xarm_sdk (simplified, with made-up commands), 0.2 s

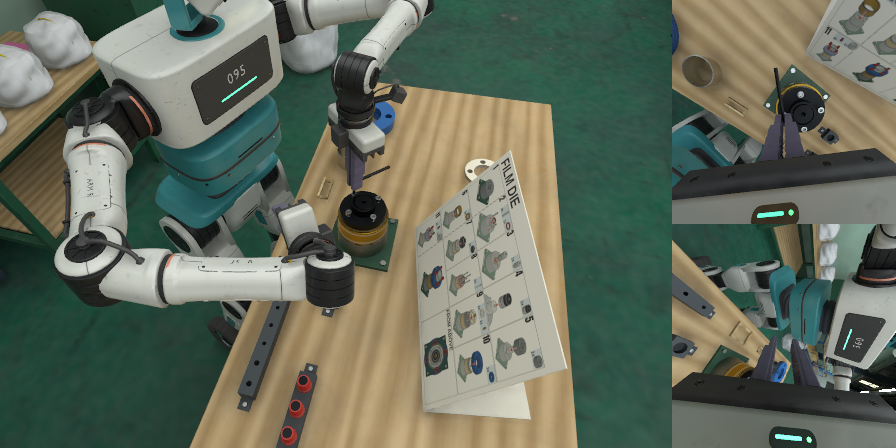R 369 -150 233, -75 43 -50, -44 25 86, 26. L 393 48 170, 0 0 -100, 91 -41 0, 5. Base. Camera 734 -472 824, -37 49 -79, 82 58 -3
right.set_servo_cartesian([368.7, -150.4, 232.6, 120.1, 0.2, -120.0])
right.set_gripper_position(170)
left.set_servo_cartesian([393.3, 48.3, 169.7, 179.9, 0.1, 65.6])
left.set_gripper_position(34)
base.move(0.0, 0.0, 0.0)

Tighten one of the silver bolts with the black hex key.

right.set_servo_cartesian([368.8, -150.7, 232.4, 120.1, 0.2, -120.0])
left.set_servo_cartesian([393.3, 48.3, 169.7, 179.9, 0.1, 94.6])
left.set_gripper_position(2)
base.move(0.0, 0.1, 0.0)
